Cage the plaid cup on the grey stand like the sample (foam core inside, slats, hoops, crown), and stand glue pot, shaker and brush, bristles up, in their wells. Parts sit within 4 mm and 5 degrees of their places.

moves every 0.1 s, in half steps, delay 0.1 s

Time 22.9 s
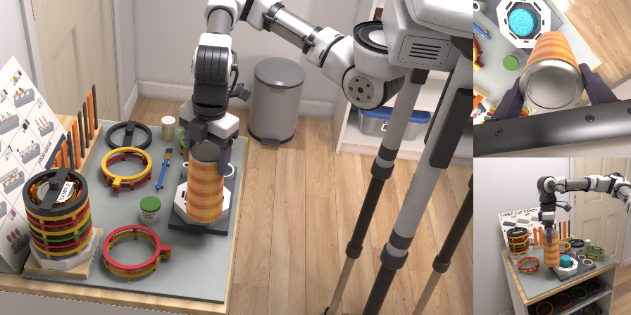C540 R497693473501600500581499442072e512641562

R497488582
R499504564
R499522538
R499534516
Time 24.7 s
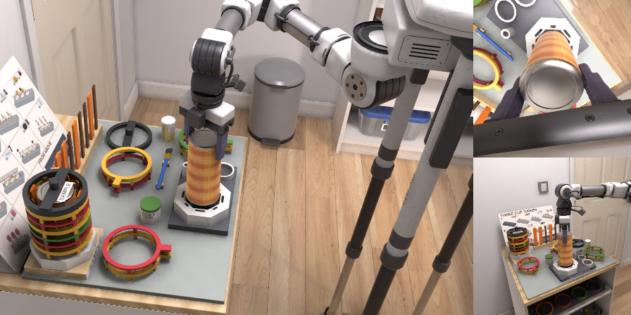C540 R496703492501600500581499442072e525650578

R500510500
R500510500
R500510500
R500510500
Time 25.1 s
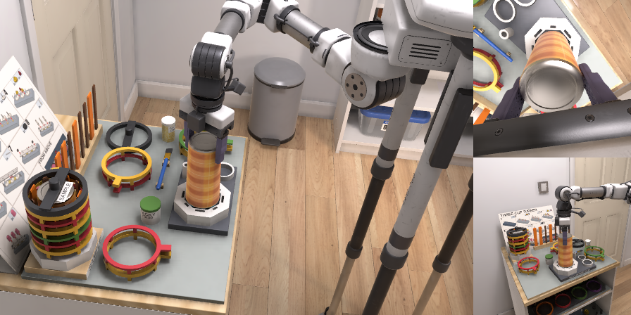C540 R496705492501600500581499442072e525651578

R500510500
R500510500
R500510500
R500510500
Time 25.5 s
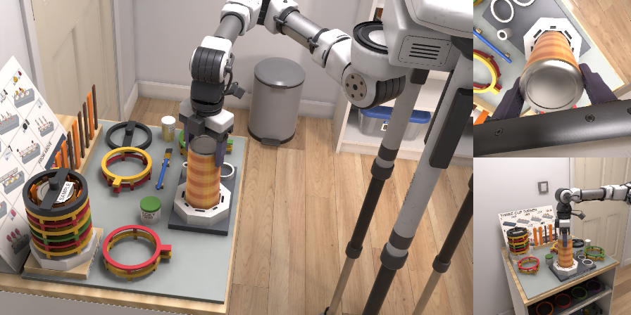C540 R496708492501600500581499442072e525652578

R500510500
R500510500
R500510500
R500510500
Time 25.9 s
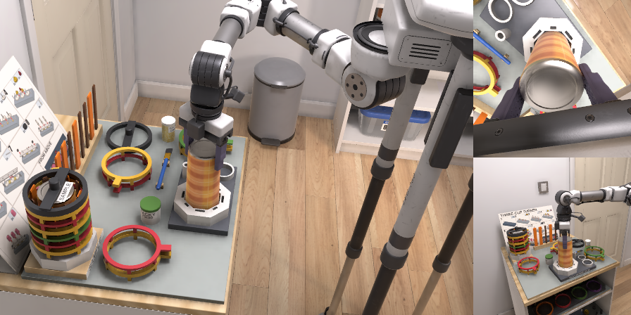C540 R496710492501600500581499442072e525653578

R500510500
R500510500
R500510500
R500510500
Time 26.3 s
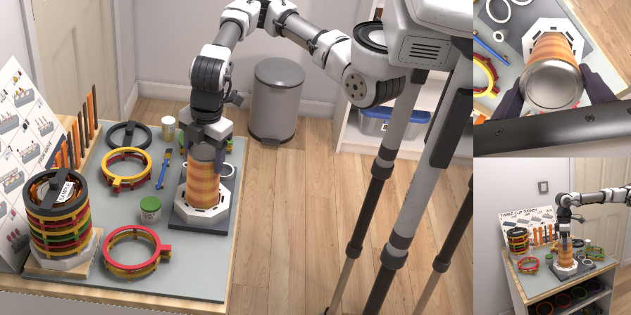C540 R496712492501600500581499442072e524654578

R500498500
hold
hold
hold
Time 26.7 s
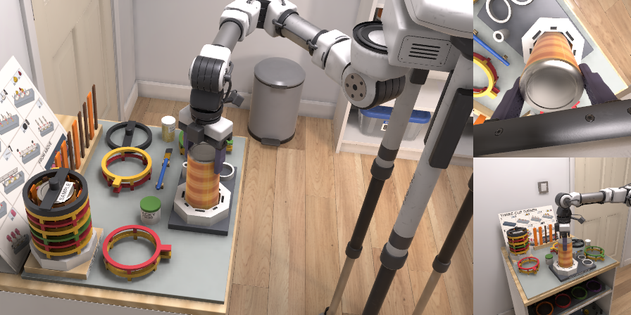C540 R496712492501600500581499442072e524654578

hold
hold
R500500500500500500514
hold
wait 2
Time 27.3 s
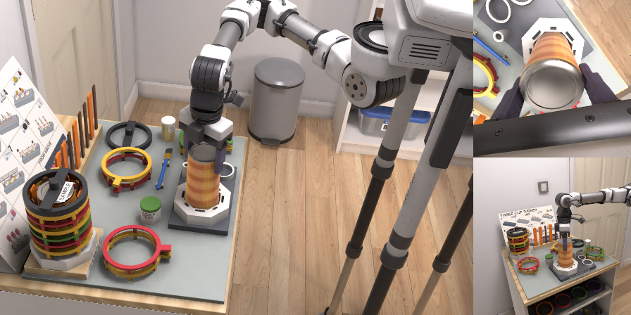C540 R496712492501600500581499442080e524654578

hold
hold
R500492500
R500470500
R498450501
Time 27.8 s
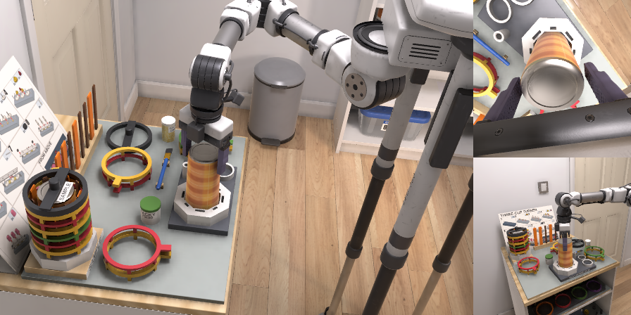C540 R496711492501600500581499442086e524654578

R490440503500504500500
R471444506500510500460
R441458512500522500460
R415474519500532500460
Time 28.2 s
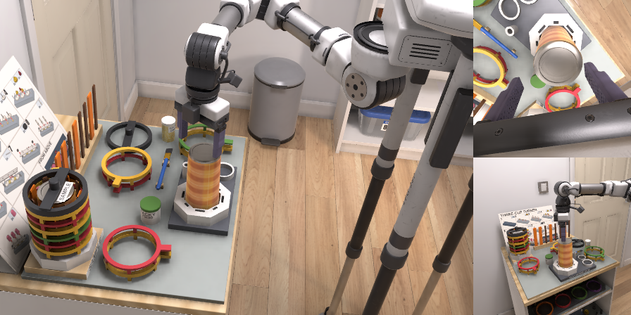C540 R493700492501600500579499439086e525648577

R403486520500538500460
R400494520501538502460
R398498521501538502473
R398500521501538502500
